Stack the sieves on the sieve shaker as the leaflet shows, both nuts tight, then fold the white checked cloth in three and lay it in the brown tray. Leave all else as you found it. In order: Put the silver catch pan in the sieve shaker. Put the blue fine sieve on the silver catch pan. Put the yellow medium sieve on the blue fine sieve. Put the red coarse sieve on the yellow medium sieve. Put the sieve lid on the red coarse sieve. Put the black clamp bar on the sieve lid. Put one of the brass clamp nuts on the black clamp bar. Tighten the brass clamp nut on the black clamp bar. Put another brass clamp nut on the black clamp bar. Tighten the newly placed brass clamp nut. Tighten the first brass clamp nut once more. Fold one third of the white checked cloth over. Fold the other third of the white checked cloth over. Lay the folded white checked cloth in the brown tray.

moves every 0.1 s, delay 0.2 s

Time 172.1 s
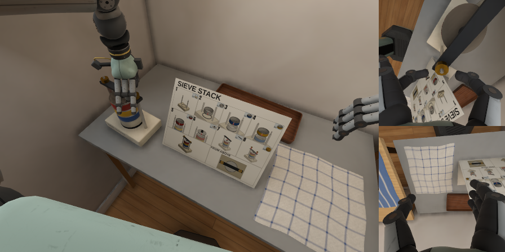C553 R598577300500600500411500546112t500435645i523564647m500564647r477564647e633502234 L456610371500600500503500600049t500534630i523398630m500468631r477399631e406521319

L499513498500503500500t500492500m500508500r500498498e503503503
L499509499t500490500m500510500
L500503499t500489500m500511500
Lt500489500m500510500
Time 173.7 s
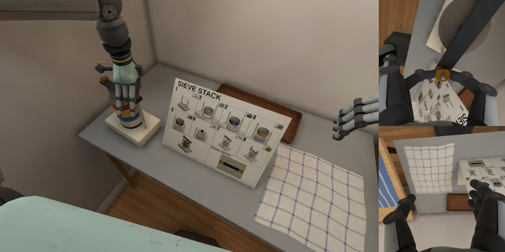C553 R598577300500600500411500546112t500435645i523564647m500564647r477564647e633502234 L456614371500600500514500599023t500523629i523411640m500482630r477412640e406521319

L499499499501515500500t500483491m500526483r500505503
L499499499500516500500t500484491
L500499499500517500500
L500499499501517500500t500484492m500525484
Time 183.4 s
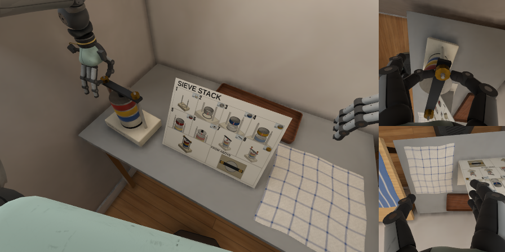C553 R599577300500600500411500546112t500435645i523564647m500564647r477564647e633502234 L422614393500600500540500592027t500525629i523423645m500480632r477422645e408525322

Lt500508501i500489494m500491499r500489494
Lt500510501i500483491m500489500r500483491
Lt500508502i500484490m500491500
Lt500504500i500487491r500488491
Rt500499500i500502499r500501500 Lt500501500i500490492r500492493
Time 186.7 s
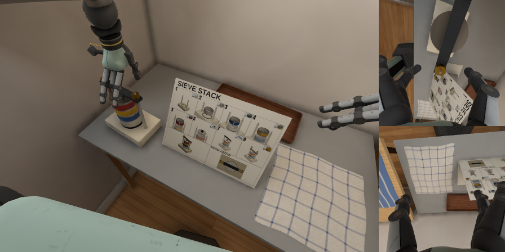C553 R599577300500600500411500546126t500424645i523603629m500574646r477603629e633502234 L452604373500600501536499593090t500557646i523398629m500449647r477398629e405517317

L535521455499498499500t500492500m500512500
L530527455499497499500t500491499m500512500e508508509
L526531454499497499500t500491499m500512499e511509511
L521534454500498499500t500491500m500505500e512513512
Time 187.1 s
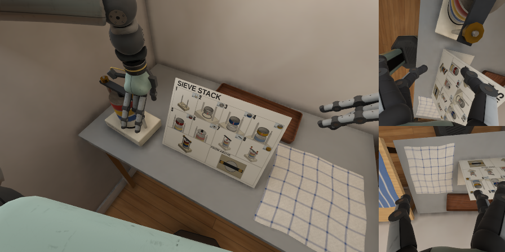C553 R598577300500600500411500546126t500424645i523603629m500574646r477603629e633502235 L471612352500600501532499595066t500548646i523398629m500464647r477398629e407519319

L519537453500498499500t500491500m500505500e515516514
L517538453499497500500t500490500
L516537454499497500500t500489500m500502500
L516537455500498499500t500497499m500506498
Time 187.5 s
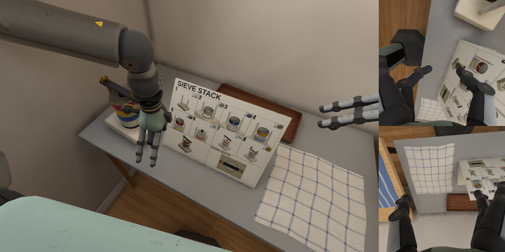C553 R598577300500600500411500546126t500424645i523603629m500574646r477603629e633502235 L480626335500600501529499596050t500539645i523398629m500472647r477398629e413524325

L515534458500498499500t500488497i500503503m500519494r500504504
L512528465500498500500t500498500i500499500m500499500r500499500
L509519475t500498500m500498501
L504510486t500500501m500490503e514506504
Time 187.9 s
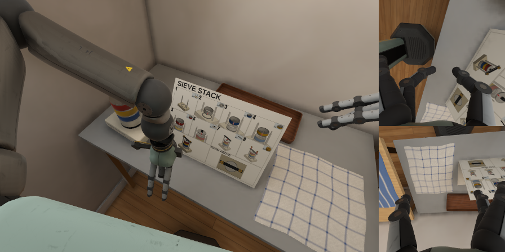C553 R598577300500600500411500546126t500424645i523603629m500574646r477603629e633502235 L488644314500600501525499597027t500529644i523399630m500484644r477399630e425534333

hold
hold
hold
hold
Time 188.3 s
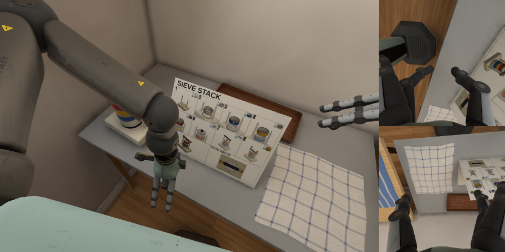C553 R598577300500600500411500546126t500424645i523603629m500574646r477603629e633502235 L490648309500600501525499597035t500528645i523399630m500475647r477398630e433538335

hold
hold
L499500500
hold
L499500499
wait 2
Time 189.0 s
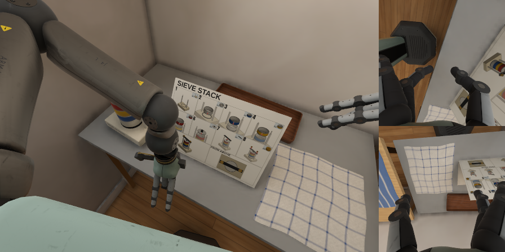C553 R598577300500600500411500546126t500424645i523603629m500574646r477603629e633502235 L490648310500600501525499597035t500528645i523399630m500475647r477398630e432538335

B500497498
B499489494
B497477487
B495464480
B493454475
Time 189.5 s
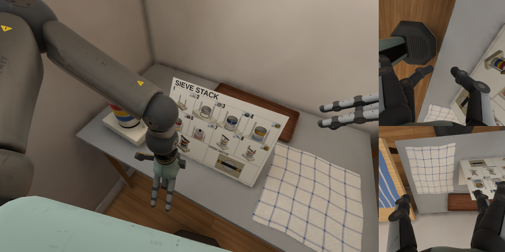C553 R599577300500600500411501546126t500424645i523603629m500574646r477603629e634502235 L490648309501600501525499597035t500528645i523399630m500475647r477398630e432538334

B492446470
B492441467
B491439465
B491440466
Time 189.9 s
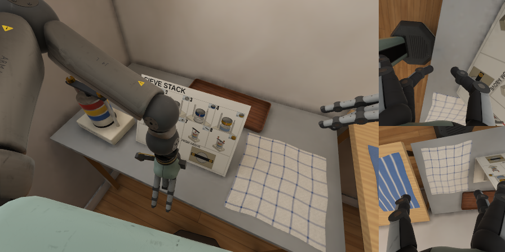C553 R599577300500600500411500547126t500424645i523603629m500574646r477603629e634502234 L490648309500600501525499597035t500528645i523399630m500475647r477398630e433538335

B491442467
B493448470
B494455474
B495465480
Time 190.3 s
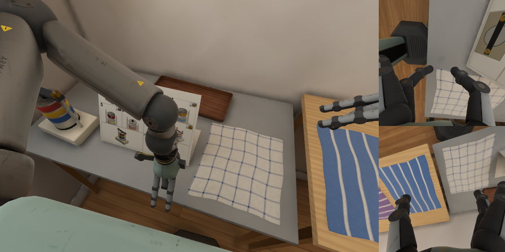C553 R598577300500600500411500546126t500424645i523603629m500574646r477603629e629502237 L489648309500600501525499597035t500528645i523399630m500475647r477398630e427538335

B497477487
B499489494
hold
hold
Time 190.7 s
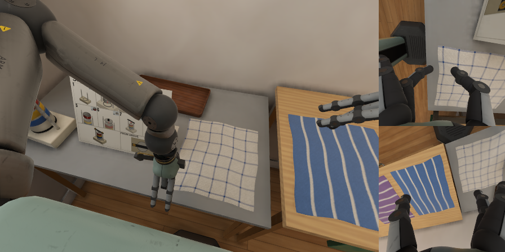C552 R597577301499600500411499546126t500424645i523603629m500574647r477603629e630502236 L488648310500600501525499597035t500528645i523399630m500475647r477398630e429538336

hold
hold
hold
hold
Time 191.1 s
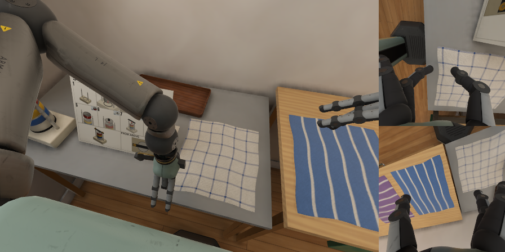C553 R599577300500600500411500546126t500424645i523603629m500574647r477603629e634502234 L490648309500600501525499597035t500528645i523399630m500475647r477398630e433538335

hold
hold
hold
R496505498500496500500t500501500m500499500 L499517500
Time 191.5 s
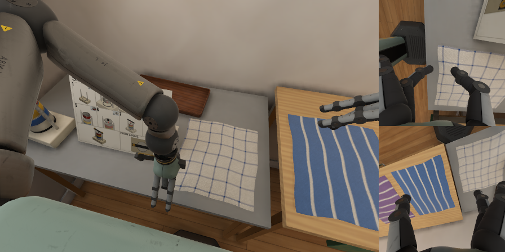C553 R598577300500600500411500546126t500424645i523603629m500574647r477603629e633502235 L489648309500600501525499597035t500528645i523399630m500475647r477398630e432538335

R493512497500492500500t500505500m500496500 L499533500499499500500
R490519498500488500500t500508500m500492500 L499538500
R487523498500486500500t500510500m500490500 L499533500
R485527496500484500500t500511500m500490500 L499520499
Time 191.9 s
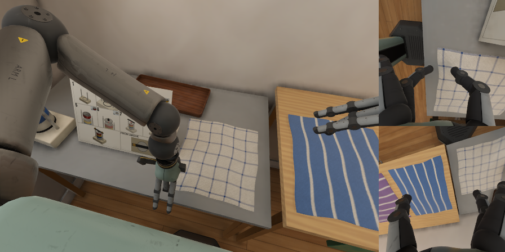C552 R597581300500600500408500539126t500427645i523603629m500571647r477603629e634503236 L489657310500600500524500597035t500528645i523399630m500475647r477398630e433544336

R484529495500482500500t500509500m500490500e500504512
R484529496500481500500t500507500m500490500
R485528496500482500500t500506500m500489500
R484529496501482500500t500506500m500489500
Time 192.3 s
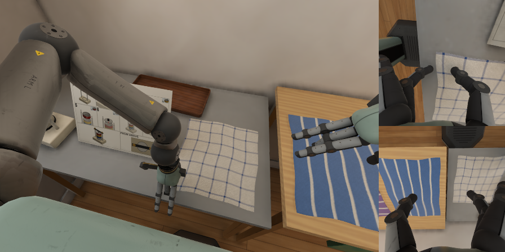C553 R591593298500600499401500515102t500439645i523603629m500558647r477603629e634505240 L489664310500600500524500597035t500528645i523399630m500475647r477398630e434551337

R484529497501482500500t500507500m500489500
R484529497500482500500t500508500m500489500e500513524
R484529496500481500500t500508500m500488500e500516525
R485528496500482500500t500509500m500488500
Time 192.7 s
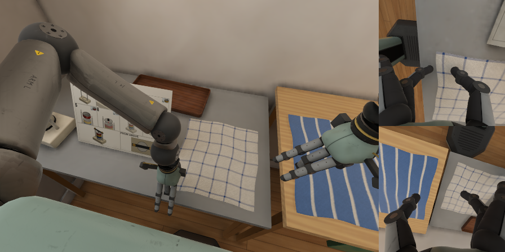C553 R584606297500600500401500486082t500446646i523603629m500545647r477603629e634508247 L489664310500600500524500597035t500528645i523399630m500475647r477398630e434551337

R485529496500482500500t500509500m500488500e498516525
R485529496501482500500t500509500m500494500e498521526
R485528497501482500500t500508499m500495499
R485529496500482500500t500508499m500495499
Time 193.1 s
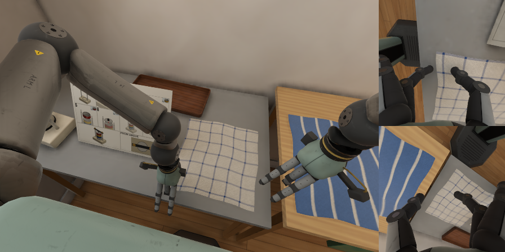C553 R578619296500600500409500460059t500455646i523603629m500531647r477603629e633515258 L490664310500600500524500597035t500528645i523399630m500475647r477398630e434551337

R484529496500482500500t500510500m500496500e494521526
R484529496500482500500t500511500e496527525
R485528497500482500500t500502500m500497500
R485529496500482500500t500506498i500497503m500488497r500498502
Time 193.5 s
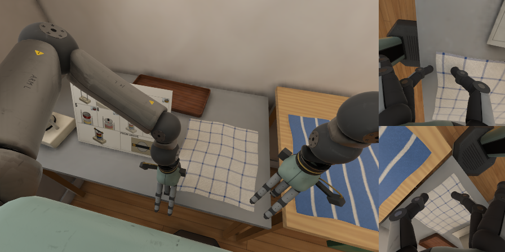C553 R571632294500600500423500436044t500464645i523603629m500526646r477603629e631523270 L490664310500600500524500597035t500528645i523399630m500475647r477398630e434551337

R485529496501482500500t500503500i500501500m500501500r500499500
R485529496501482500500t500502500m500501500
R485528497500482500500t500503500i500501499m500506501r500501499e490526519
R485528497500482500500e490532517
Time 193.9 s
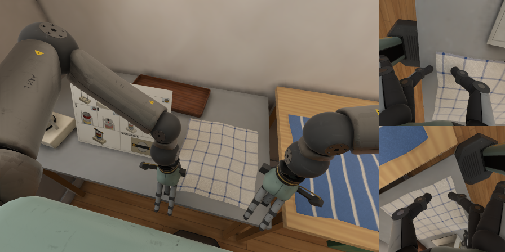C553 R565646293501600500444500417034t500470645i523602630m500522646r477601631e626533281 L490664310500600500524500597035t500528645i523399630m500475647r477398630e434551337

R485528496500483500500t500502500r500503498
R487526496500485500500r500504497
R490522497501488500500r500502498
R494519498501493500500
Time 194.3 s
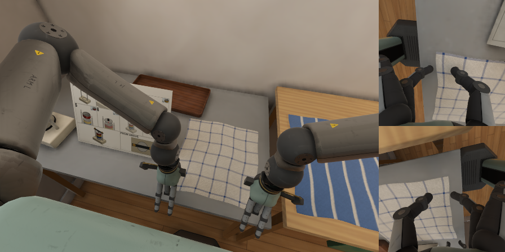C553 R558658292500600499468500405036t500472645i523601630m500526646r477601631e620545289 L489664310500600500524500597035t500528645i523399630m500475647r477398630e434551337

R497515499500497501500r500501499
R499509499
hold
hold
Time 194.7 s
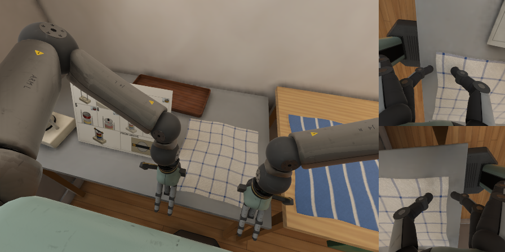C553 R556666291500600500477500403036t500472645i523601630m500526646r477601631e617552292 L490664309500600500524500597035t500528645i523399630m500475647r477398630e435551337

hold
hold
R500499499
R501499499
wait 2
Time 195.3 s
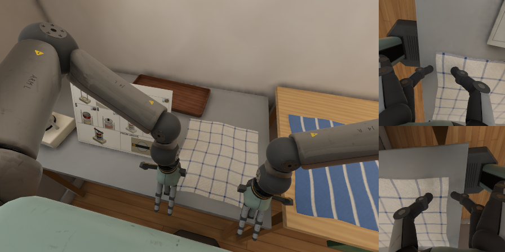C553 R556666291500600500477500403036t500472645i523601630m500526646r477601630e617553292 L490664310500600500524500597035t500528645i523399630m500475647r477398630e434551337

hold
R500504498 L501505499
R501514496501500499500 L504514497
R501516495 L505516497
R500509497 L503509498
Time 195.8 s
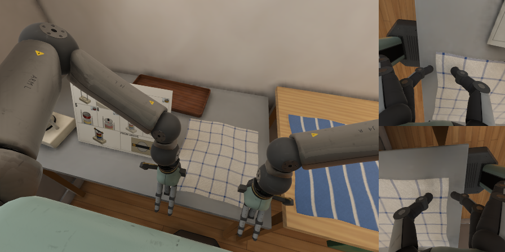C553 R556667291500600500477500403036t500472645i523601630m500526646r477601630e618553292 L490665310500600500524500597035t500528645i523399630m500475647r477398630e435552337

R500504498m500500501 L500503499
R500503499 L499502499
R500502499 L499503499
Rt500501501
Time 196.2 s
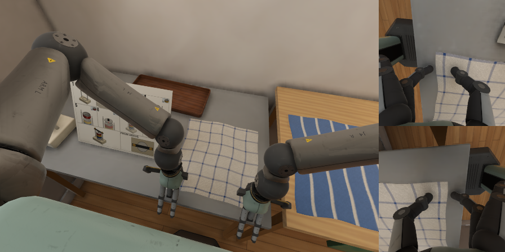C553 R556671290501600501477501403036t500472644i523601630m500526646r477601630e617557292 L491670309500600500524500597035t500528645i523399630m500475647r477398630e437556337

Rm500501502 L499502499
hold
R500502499
Rt500501500 Lt500500501m500499500
Rm500502501
Rt500505500m500497501r500501499 Lt500497500m500503500r500499499
R501501499t500506500m500495500 Lt500496500m500505500
L499501499t500496500
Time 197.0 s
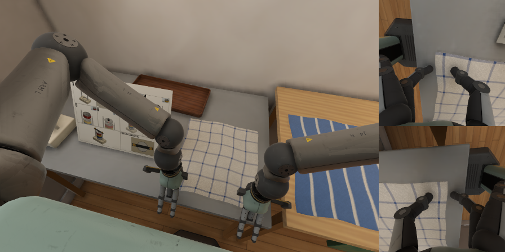C552 R557671291500600501477501403035t500472645i523601630m500525646r477601630e617556292 L491670309500600501524499597035t500527645i523399630m500474646r477398630e437556337

Rt500506500m500494500 Lt500496500m500505500
R500501499t500506500m500495500r500502498 Lt500496500m500505500
Rm500495500 Lt500496500m500505500
Rt500505500m500495500 Lt500496500m500505500
